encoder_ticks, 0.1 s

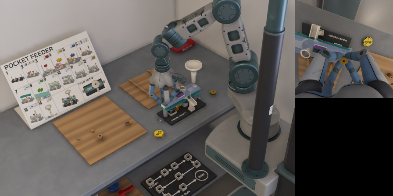R joints 25 -68 9 124 0 48 -19, 439 143 101, 0 0 -100, 47 88 0, 18, tips 0 -19 156, 19 0 157, 0 18 157, -18 0 156. Torso joints 563. Base. Camera -590 934 1148, 65 -44 -62, -61 -79 -8
2327,1277,2147,3453,2052,2593,1831,18,0,-19,156,19,0,157,0,18,157,-18,0,156,563,0,0,2048

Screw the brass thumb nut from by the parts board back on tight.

2303,1308,2133,3467,2050,2594,2150,3,0,-4,149,-4,0,143,0,-6,142,5,0,143,564,0,0,2048
